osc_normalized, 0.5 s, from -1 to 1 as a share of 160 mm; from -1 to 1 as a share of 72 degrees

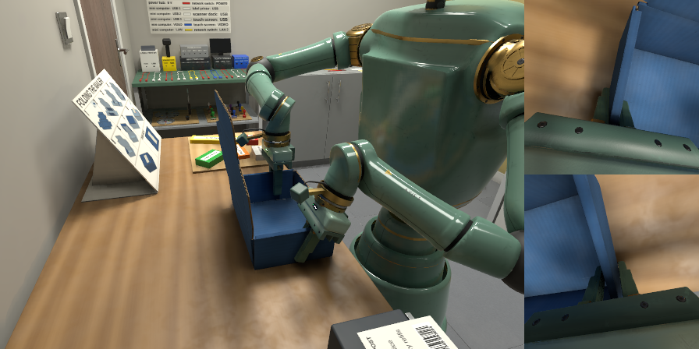R 421 -65 834, 2 7 -100, -8 -99 -7, 24. L 463 173 822, 42 -4 -91, -9 -100 1, 9. Base. Camera 703 612 1258, -30 -83 -47, -94 34 1

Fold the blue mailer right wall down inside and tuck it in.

[0.147, -0.056, 0.029, -0.032, -0.295, -0.013, 0.87, 0.000, 0.000, 0.000, 0.000, 0.000, 0.000, 0.92, 0.000, 0.000, 0.000]
